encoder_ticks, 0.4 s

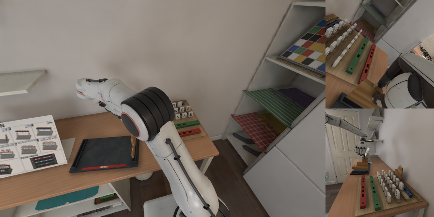R joints -34 31 80 -71 128 88, 539 199 194, -11 -5 -99, -16 -98 6, 0, tips 21 54 176, 23 81 178, 9 64 90, -14 60 80, -31 59 72. Torso joints 539. Base. Camera 24 139 753, 73 -18 -66, -23 -97 0
1659,2397,2954,1240,3506,3047,0,21,54,176,23,81,178,9,64,90,-14,60,80,-31,59,72,539,0,0,2048

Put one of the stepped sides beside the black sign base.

1661,2407,2948,1247,3509,3038,0,23,70,171,25,66,172,9,64,90,-14,60,80,-30,59,72,539,0,0,2048
